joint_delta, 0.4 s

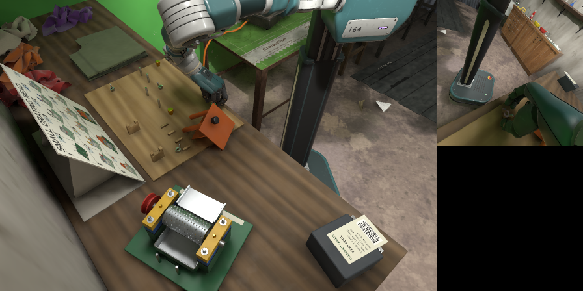R joints 102 57 123 114 69 71 -44, 26 -406 833, 0 0 -100, 38 93 0, 28, tips 15 25 125, 24 68 125, 6 68 125, -10 40 66, -21 39 59. Torso joints 719. Base. Camera 837 -440 1556, -64 4 -77, 8 100 -2

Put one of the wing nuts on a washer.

R495510518491501485503500t500500499i500500500m500500500r500500500l500500500 B500500500
